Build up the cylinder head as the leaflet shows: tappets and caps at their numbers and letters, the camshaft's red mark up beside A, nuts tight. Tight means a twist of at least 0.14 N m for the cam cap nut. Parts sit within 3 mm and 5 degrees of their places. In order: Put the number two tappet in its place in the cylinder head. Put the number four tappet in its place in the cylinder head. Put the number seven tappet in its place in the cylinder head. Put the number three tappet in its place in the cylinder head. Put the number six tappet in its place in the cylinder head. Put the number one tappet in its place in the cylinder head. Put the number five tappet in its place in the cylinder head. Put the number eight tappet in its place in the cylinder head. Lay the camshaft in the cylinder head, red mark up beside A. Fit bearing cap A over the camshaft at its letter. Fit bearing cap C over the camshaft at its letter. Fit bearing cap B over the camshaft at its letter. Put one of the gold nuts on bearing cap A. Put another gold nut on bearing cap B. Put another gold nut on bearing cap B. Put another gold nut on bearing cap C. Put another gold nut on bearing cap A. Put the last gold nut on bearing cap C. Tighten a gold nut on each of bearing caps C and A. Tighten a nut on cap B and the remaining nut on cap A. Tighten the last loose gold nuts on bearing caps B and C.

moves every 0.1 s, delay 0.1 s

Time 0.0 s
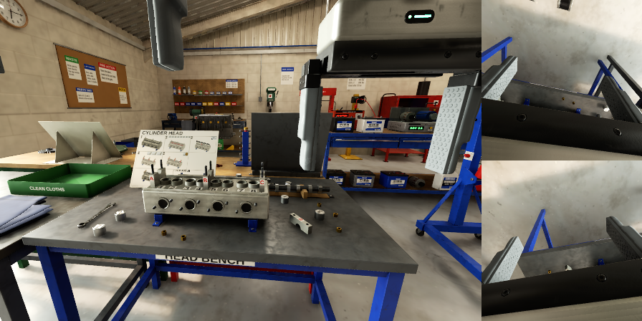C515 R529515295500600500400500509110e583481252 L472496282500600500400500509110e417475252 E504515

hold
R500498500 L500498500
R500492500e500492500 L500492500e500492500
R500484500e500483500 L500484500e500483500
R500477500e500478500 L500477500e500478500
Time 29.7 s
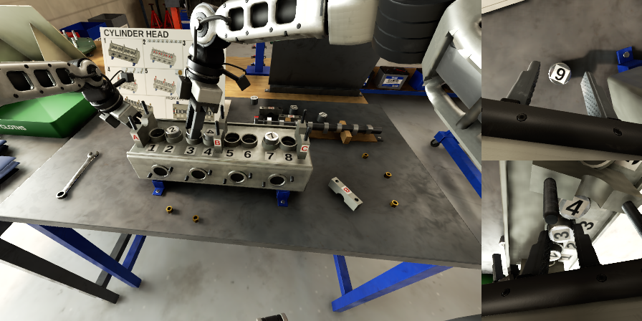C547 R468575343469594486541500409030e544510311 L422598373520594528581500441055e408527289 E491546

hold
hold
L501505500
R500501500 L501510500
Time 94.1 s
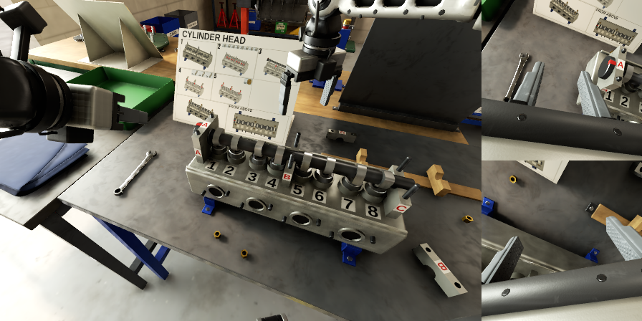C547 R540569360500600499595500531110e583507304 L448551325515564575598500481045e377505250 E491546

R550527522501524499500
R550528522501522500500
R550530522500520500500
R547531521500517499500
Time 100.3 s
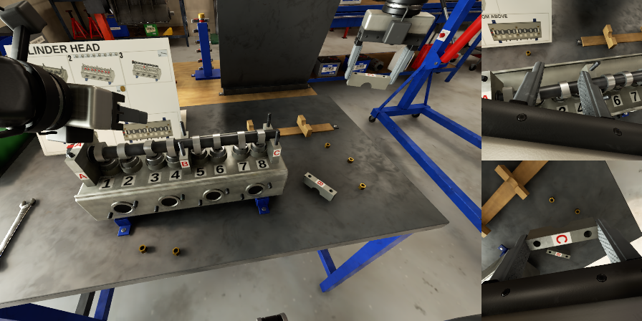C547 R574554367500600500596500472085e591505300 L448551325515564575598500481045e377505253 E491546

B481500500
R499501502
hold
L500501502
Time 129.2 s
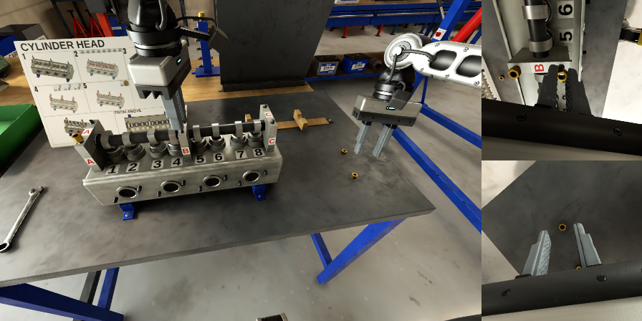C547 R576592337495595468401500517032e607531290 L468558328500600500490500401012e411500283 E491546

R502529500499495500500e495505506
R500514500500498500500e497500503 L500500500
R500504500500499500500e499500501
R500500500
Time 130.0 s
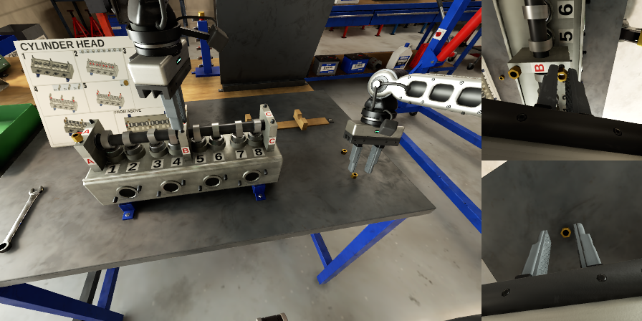C547 R577602337497594466400500509032e606532291 L468558328500600500490500401012e412500284 E491546

L501505501
L500505500
L500505500
L500503500500501499500
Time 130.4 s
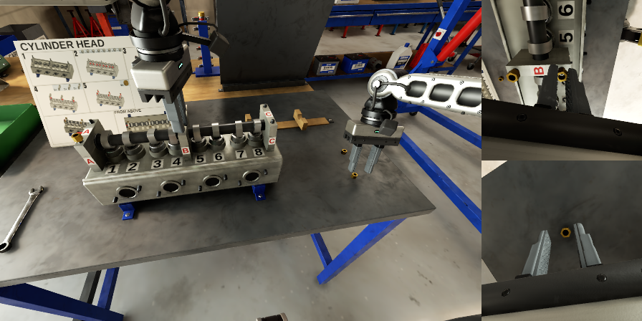C547 R577602337497594466400500509032e606532291 L468560328500600500490500401012e412501284 E491546

L501502501500511500500
L501502501500523500500
L501502501500534500500e499504501
L501502501500540500500
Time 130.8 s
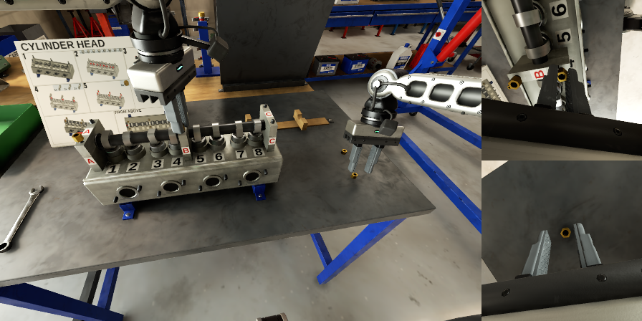C547 R577602337497594466400500509032e606532291 L468560328500600500468500405012e411502285 E491546

L501502501500543500500
L501501501500543500500
L501501501500538500500
L501501501500530500500
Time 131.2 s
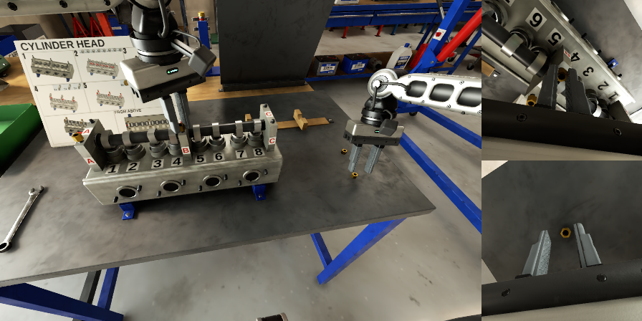C547 R577602337497594466400500509032e606532291 L468560328500600500417500445012e410505285 E491546

L501499501500518500500
L501497501
hold
hold
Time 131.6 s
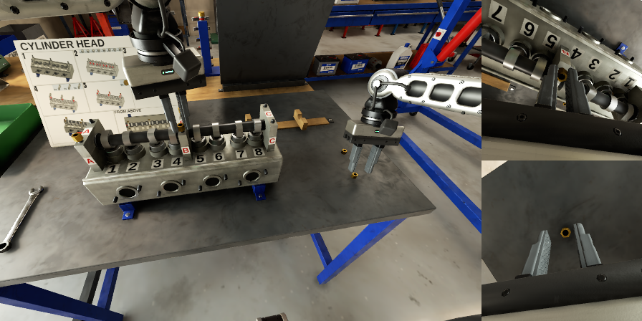C547 R577602337497594466400500509032e606532291 L468560328500600500409500459012e410506285 E491546

R499501499500477500500
R498503499501457500500
R498505500500466500500 L501496501
R500508500500487500500
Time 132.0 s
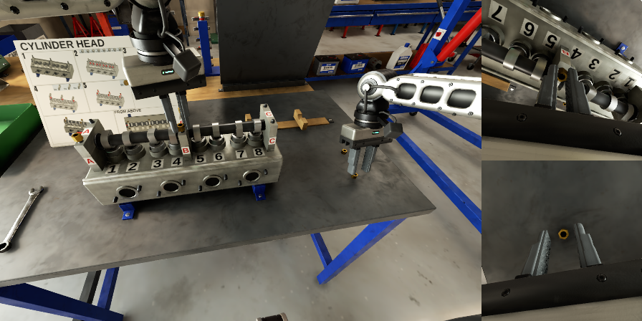C547 R576603336510594468404500472032e605532293 L468560328500600500409500459012e410506285 E491546

R500510500
R500509500
R500507500
R500504500500500500468 L501496501500500500514
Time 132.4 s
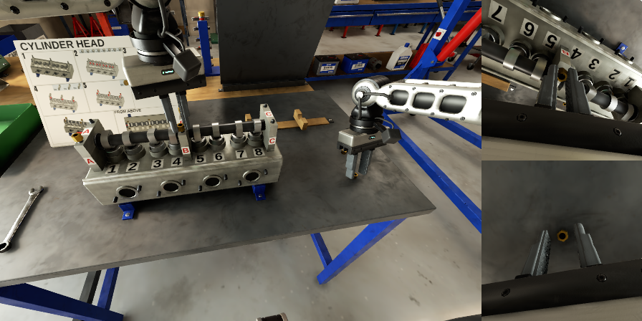C547 R576606336511594468405500467032e604534294 L468560328500600500409500459012e410506285 E491546

R500502500
hold
hold
R500499500 L500499500
R500491500 L499491500500498500500e501493498
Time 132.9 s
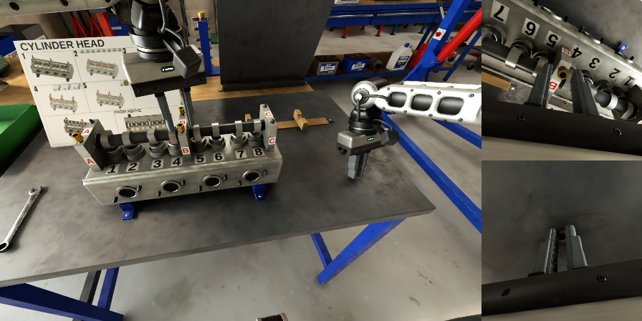C547 R576607336511594468406500467012e603534294 L468559328500600500409500459026e411506286 E491546

R499480500500501500500 L498483502499495499500e502489497
R494467500500504500500 L492480509499488499500
R488459500500507500500 L485483517498481499500
R478454499500511500500 L477489526498471498500
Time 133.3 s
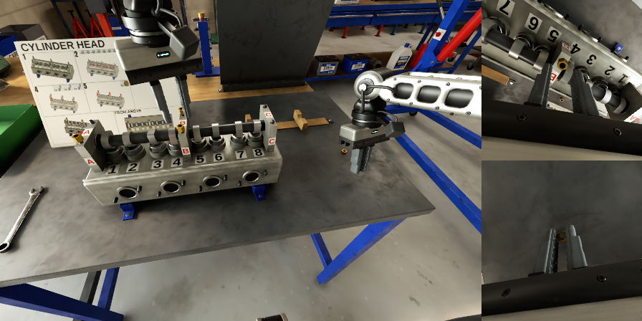C547 R575600337510594468405500470012e604531293 L467554330501600499413500451026e411503285 E491546

R468453499499513500500 L474495531497463497500
R459457499499515500500 L473500532497459497500
R455461499499515500500e483483513 L475503531498458497506
R452465498500515500500 L476505529499456496500
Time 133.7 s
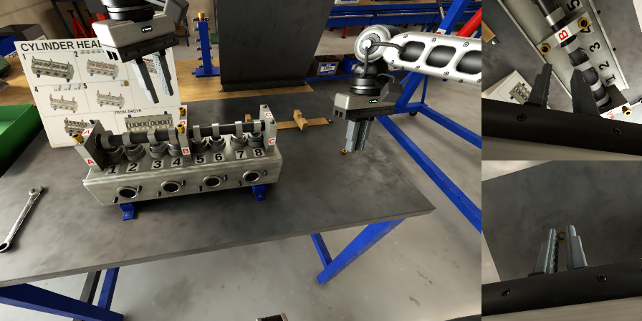C547 R563580336505594467401500488012e601526295 L457551342506600496447500415026e412504286 E491546

R449468498500514500500 L478507527500456496500
R447472498500511500500 L479509527500456496500
R447473499500507500500 L480512526501456496500
R448474499e466485516 L481516524502456496500e496505500
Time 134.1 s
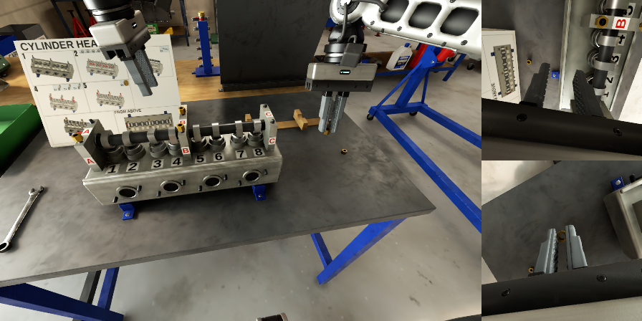C547 R541566335498594466400501507012e592519302 L447553354513599501510499400032e413507287 E491546

R449476499e464484514 L482519523503456496500
R455481498 L484521521504455496500
R464489499 L485524519504455497500
R478498500 L486527517504456498500
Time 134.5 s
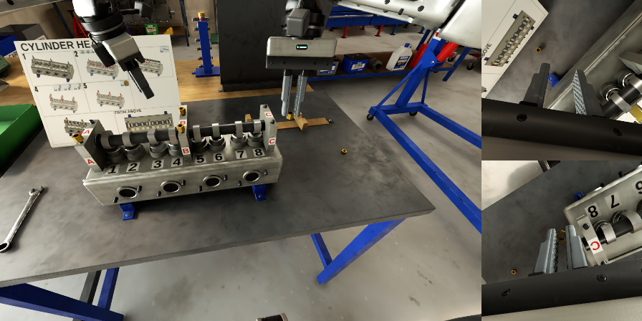C547 R520556335498594466400501510012e577513308 L440561364514598513568500427032e411510287 E491546

R490505500 L488529515504456498500
R497506500 L489532513505456498500
L489535510505456499500
L490538508505456500500
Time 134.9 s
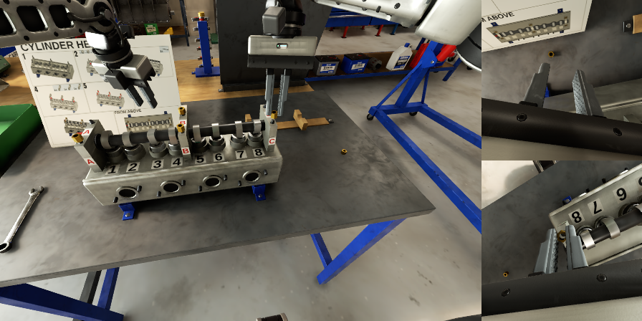C547 R514557335497594466400501510012e572514310 L434573370505597526599500483032e410513288 E491546

L492540507504457501500
L493543504504461502500
L495543503504466502500
L496536501503476501500
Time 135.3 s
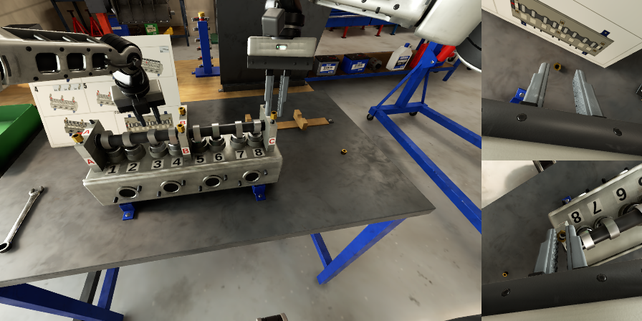C547 R514557335498594466400501510012e572514310 L430593373484594528588500548032e418521293 E491546

L498526500501486501500e509521505
L499514500e503515502
hold
L500500500501500500500
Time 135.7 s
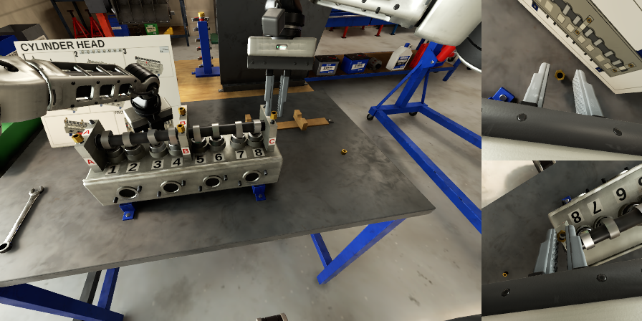C547 R514557335498594466400501510012e572514310 L429603373478594526577500563032e420528294 E491546

hold
hold
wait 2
L500499500
L500499501
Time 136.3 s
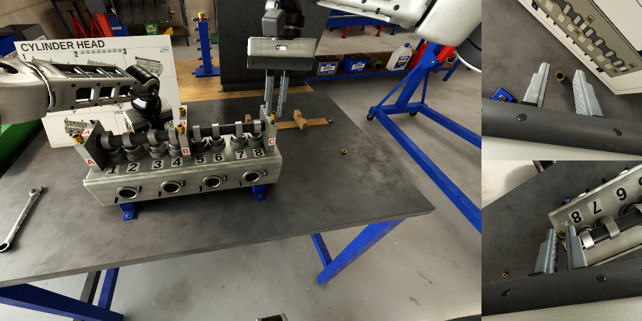C547 R514557335497594466400501510012e572514310 L429603373478594527577500563032e420527294 E491546

hold
hold
hold
R500501500
R500503499
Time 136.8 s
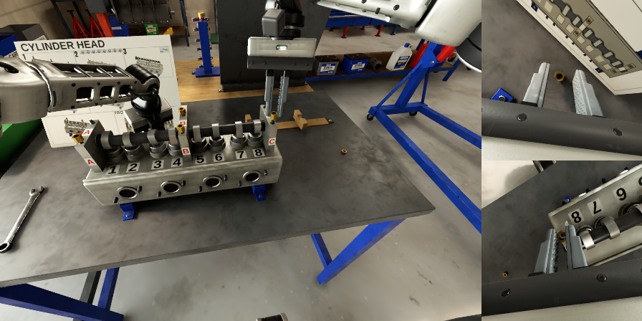C547 R514557335497594467400501510012e572514310 L429603374478594527577500563032e420527294 E491546

R500505499
R500505500
R500505501
R500504500500503500500
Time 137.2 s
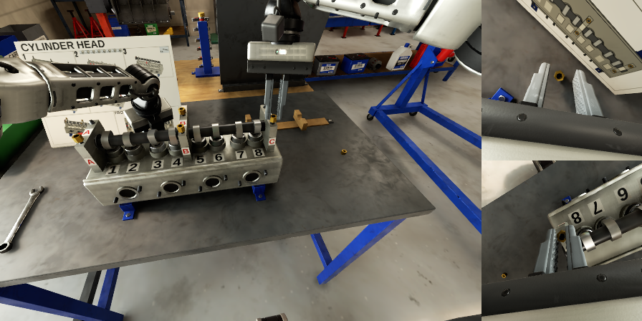C547 R514559335497594466400501510012e573515310 L429603374478594527577500563032e420527294 E491546

R499502500500513500500
R499502500500523500500
R499502500500528500500
R499501500500528500500
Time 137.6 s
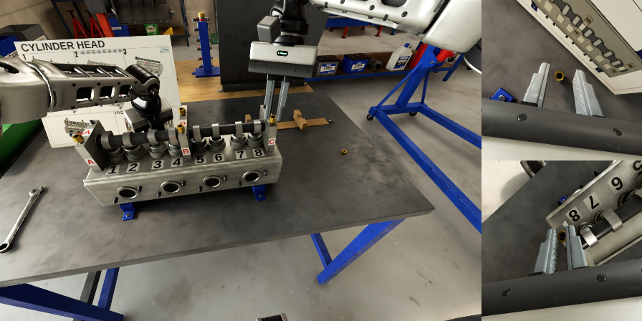C547 R514559335488594468407501537012e577515309 L429603374478594527577500563032e420527294 E491546

R499499500500518500500
R499497500500507500500
hold
hold
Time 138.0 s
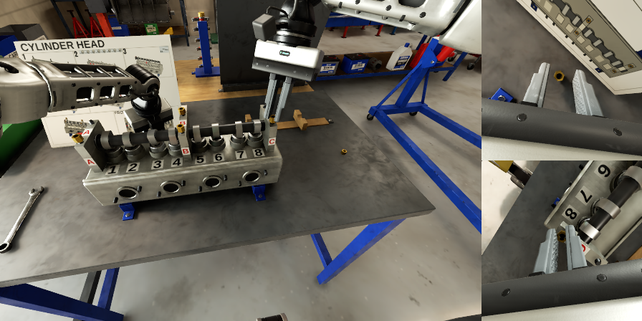C547 R514559335483594471414501551012e580515307 L429603373478594527577500563032e420527294 E491546

L501504498499506499500
L502509497499511499500
L501512498499509500500
L500510499500503500500
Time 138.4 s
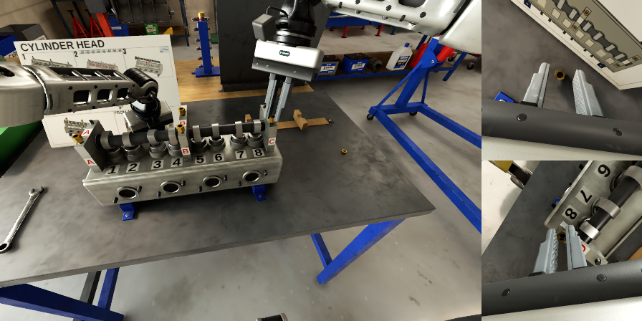C547 R514559335483594471414501551012e580515307 L430606373481594528584500555032e418528293 E491546

L500507500
R500497500500500500514 L499504500500500500468
hold
hold
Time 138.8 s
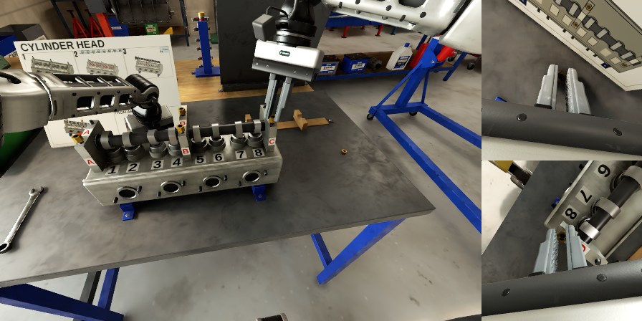C547 R513559335483594471414500551025e580515307 L430608373482594528584500554012e419530293 E491546

hold
R500500500 L500499500
R501493500500501500500 L500490499500499500500
R503485501500502500500e501491497 L499479499500496500500
R512486504501503500500e506491495 L498464498500489500500
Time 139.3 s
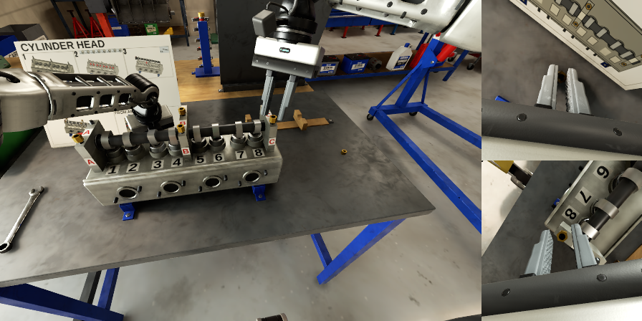C547 R514557335483594471414500551026e580514307 L430606373481594528584500555012e418529293 E491546

R521495509501506499500 L498454496500480500500
R536509515503512498500 L497448491500472500500
R546520520504517497506 L496448486500466500500
R551528521505522495500 L494450481499463500500
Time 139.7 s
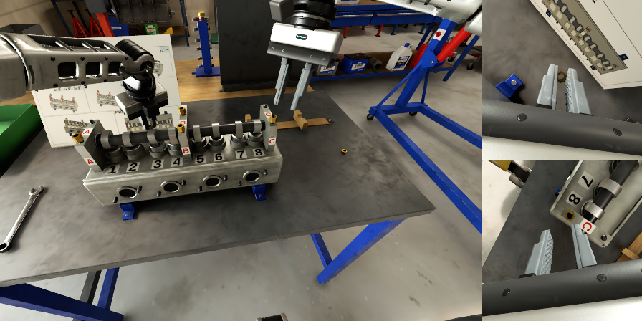C547 R522555339482595475420500560026e585513304 L429588371475594523566500575012e419519293 E491546

R550531521505525494500 L493453476499462500500
R549533521505527493500e525508483 L491459469500461500500
R548534521505528493500 L489464462500461500500
R547534520505528492500 L487469456499463500500e484473483
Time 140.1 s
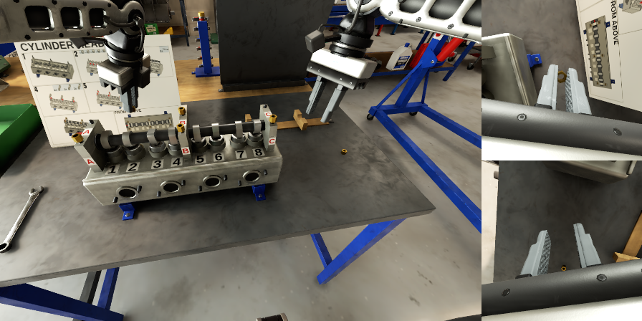C547 R546569349484598490450501587032e599518296 L425566359466594504510499600012e418505288 E491546

R547536519504528492500 L487473452499466500500e479473479
R547537518502527492500 L488480454499472500500e476478477
R546539517501524492500 L490487461499480499500e478484479
R540541516501520493500 L493498475499489499500
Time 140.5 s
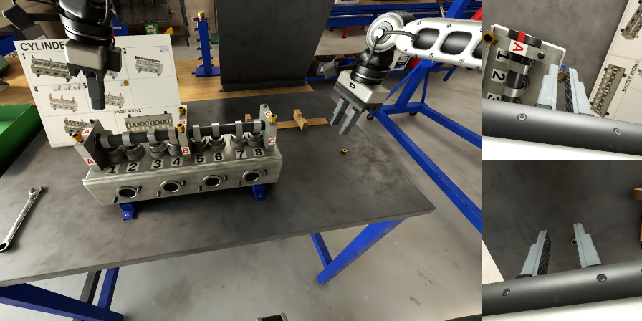C547 R566585357493600499488500599032e603523294 L420556340468594489465499594012e409495279 E491546

R533541513501516495500 L497507488499495500500
R521535508501510497500 L499508496499498500500
R510526504500505498500
R503514501500502499500
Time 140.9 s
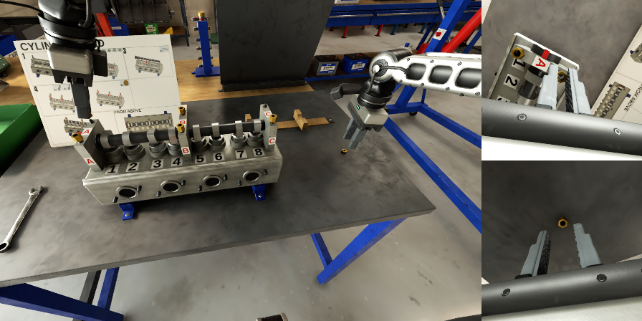C547 R578601361499600500509500600032e602529295 L419557335469594486458500591012e407495277 E491546

hold
hold
hold
hold
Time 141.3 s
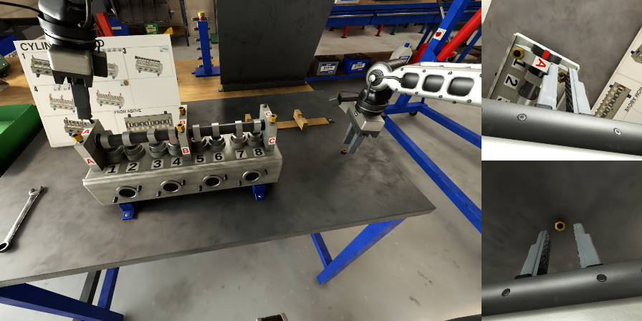C547 R579603361500600500510500600032e602529295 L419557335469594486459500591012e407495278 E491546

hold
L500501501
L500503502
L500505502
L500505501
L500504500
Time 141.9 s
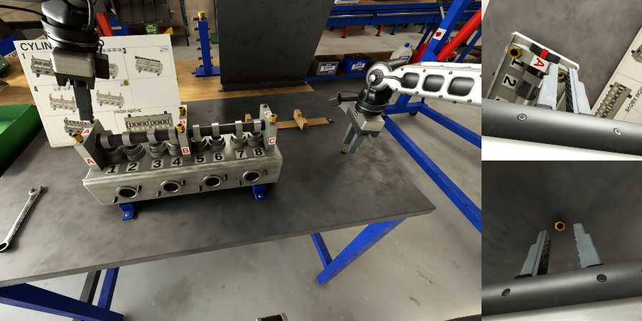C547 R579603361500600500510500600032e602529295 L419558336469594486459500591012e407495278 E491546

L500503500500502500500
L500504500500512500500
L500504500500523500500
L499504500500529499500
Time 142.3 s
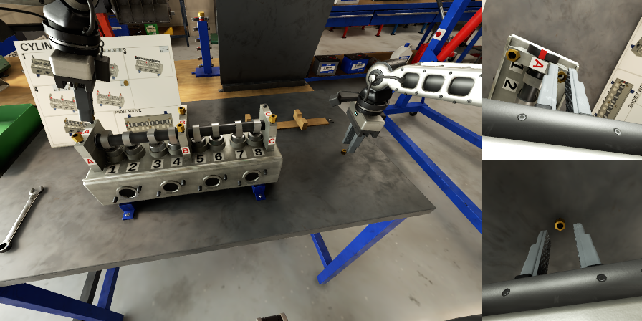C547 R579603361500600500510500600032e602529296 L419559336467594490469499595012e406495278 E491546

L499503501499528499500
L499501501499518500500
L500497501
hold
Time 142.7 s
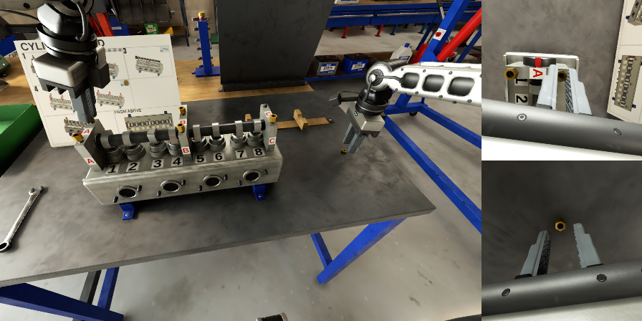C547 R579603361500600500510500600032e602529295 L419559336466594500500500600012e402495275 E491546

hold
R497501500500514500500
R495503500500526499500
R496506500500520499500
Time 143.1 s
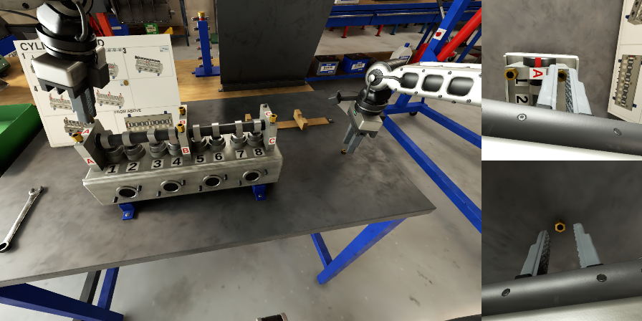C547 R578603361500600500528500596032e601529296 L419559336467594500500500600012e402495274 E491546

R499508500
R500509500500501500500
R500509500
R500507500
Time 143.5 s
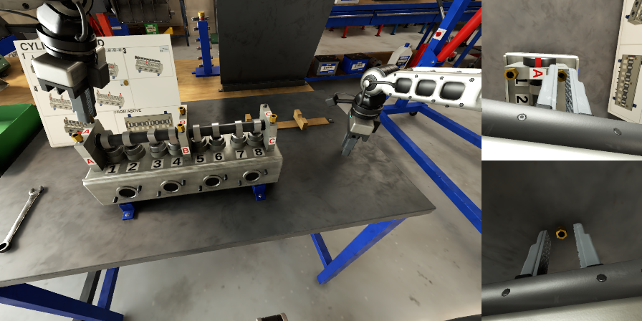C547 R577607361500600500535500594032e601531296 L419559336467594500500500600012e402495274 E491546

R500504500500500500468 L500497501501501500514
hold
L500498500500500500500
hold
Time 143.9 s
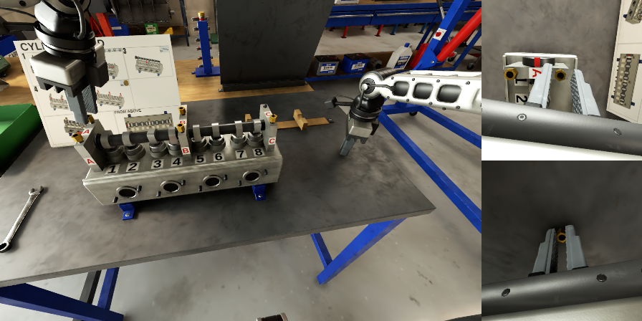C547 R577608361500600500535500594012e600531297 L419558336467594501501499600026e402494274 E491546

R500499500 L500499500
R500491500500499500500 L500493500
R498481499 L500484500
R488470498500496500500 L500475500
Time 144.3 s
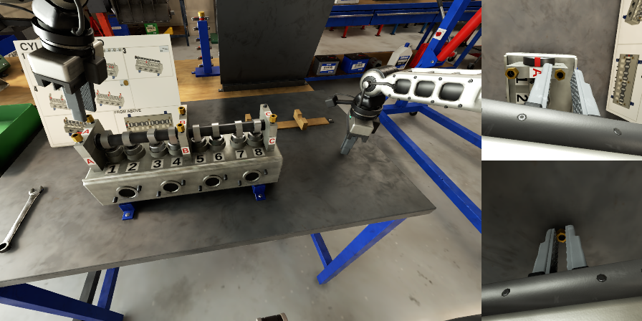C547 R577605361500600500534500594012e601530296 L419556336467594500501500600026e402494274 E491546

R477463497500492500500e498481500 L500470500500500501500
R466459495500487500500 L500472500
R459460493500484500500 L500479500
R455463493499482500500 L500489500
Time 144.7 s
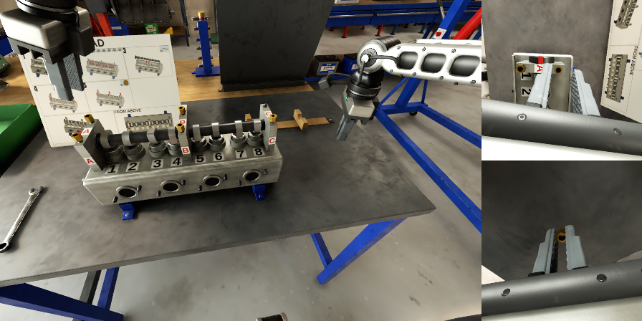C547 R566590360500600501520499598012e600523296 L419545336466594501501500600026e404490272 E491546

R453465493499482500500
R451466493500483500500
R451467492500484500500
R451468492500488500500
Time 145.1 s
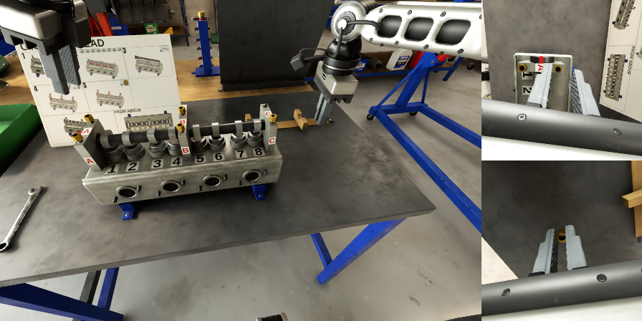C547 R546575357501600501495499600012e593517300 L419543336466594500501500600026e404489272 E491546

R450469493500492501500
R449470493500496501500e468482511
R450472492e465481510
R456476493
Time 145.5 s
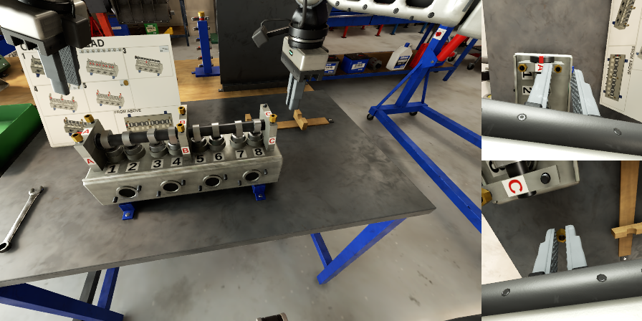C547 R525562353500600501484500599012e581511306 L419543336466594500501500600026e404489272 E491546

R465484494500500500500
R478496497
R489504499
R496505500
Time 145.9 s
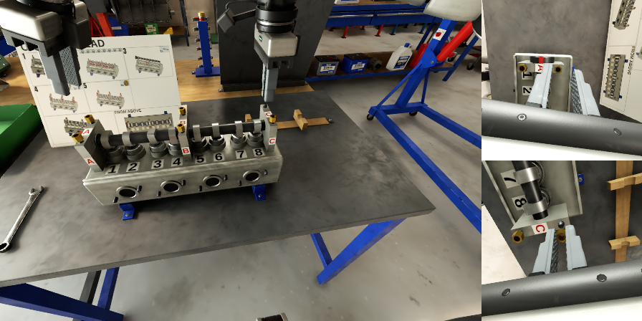C547 R512557351501600500484500599012e570506308 L419543336466594500501500600026e404489272 E491546

hold
hold
hold
R501502500
R501503500
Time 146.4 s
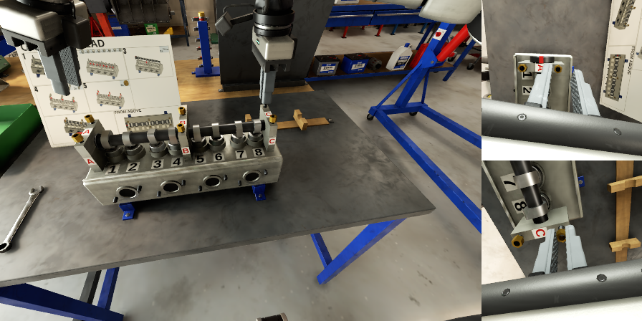C547 R511558351500600500484500599012e570507309 L419543336466594501501500600026e404489272 E491546

R501505500
R500505500
R500505500
R500503500500502500500
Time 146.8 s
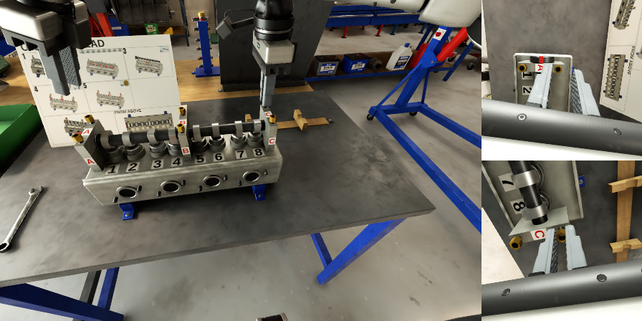C547 R512560351500600501484500599012e570508309 L419543336466594501501500600026e404489272 E491546

R500502501500511500500
R500502501500523500500
R500502501500534500500
R500502501500540500500
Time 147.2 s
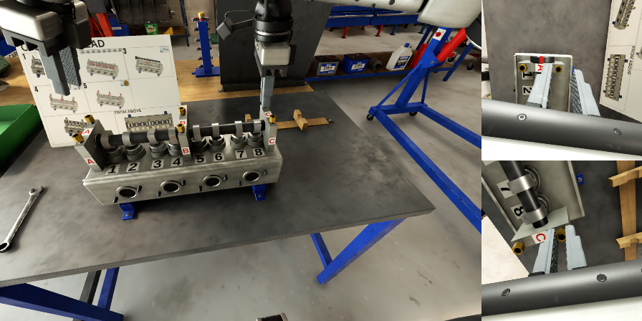C547 R511560351501600500507500600012e569507309 L419543336466594501501500600026e404489272 E491546

R500502501500542500500
R500502501500542500500e498493498
R500502501500538500500
R500502500500531500500
